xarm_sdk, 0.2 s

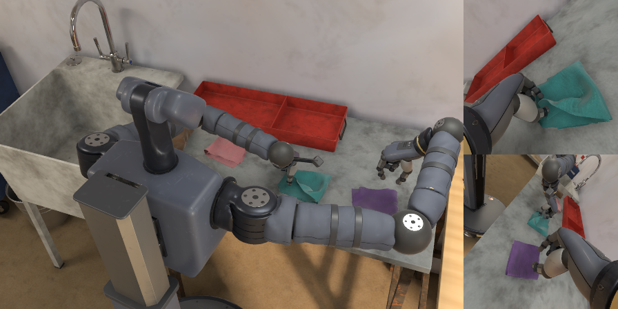R 465 -448 152, 0 0 -100, -1 100 0, 15, tips 15 26 124, 15 68 126, 7 44 75, -10 40 66, -22 39 60. L 464 -150 25, -1 0 -100, -97 -23 0, 11, tips 15 -28 124, 15 -65 125, 6 -43 74, -10 -41 66, -22 -39 59. Base. Camera -539 -555 1141, 62 38 -68, 48 -88 -6
right.set_servo_cartesian([465.4, -448.4, 152.3, 179.8, 0.0, -179.4])
right.set_gripper_position(135)
right.move_thumb(15.0, 25.7, 124.4)
right.move_index(15.3, 68.3, 125.9)
right.move_middle(6.5, 43.6, 74.5)
right.move_ring(-10.0, 40.2, 65.7)
right.move_little(-21.7, 39.4, 59.5)
left.set_servo_cartesian([463.8, -150.3, 24.7, 179.8, 0.3, -76.5])
left.set_gripper_position(96)
left.move_thumb(15.0, -28.2, 124.3)
left.move_index(15.1, -64.7, 125.4)
left.move_middle(6.3, -43.5, 74.5)
left.move_ring(-9.7, -40.7, 65.8)
left.move_little(-21.7, -39.1, 59.2)
base.move(0.0, 0.0, 0.0)

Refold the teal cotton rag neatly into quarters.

right.set_gripper_position(133)
right.move_thumb(15.1, 25.5, 124.4)
right.move_index(15.3, 68.2, 125.9)
right.move_middle(6.5, 43.9, 74.5)
right.move_ring(-10.1, 41.0, 66.0)
right.move_little(-21.2, 39.7, 58.8)
left.set_servo_cartesian([463.7, -150.3, 24.0, 179.8, 0.2, -76.6])
left.set_gripper_position(91)
left.move_thumb(15.1, -29.7, 123.8)
left.move_index(15.1, -63.1, 124.9)
left.move_middle(6.4, -43.1, 73.9)
left.move_ring(-9.8, -40.7, 65.4)
left.move_little(-21.4, -39.2, 58.9)
base.move(-0.1, 0.0, 0.0)
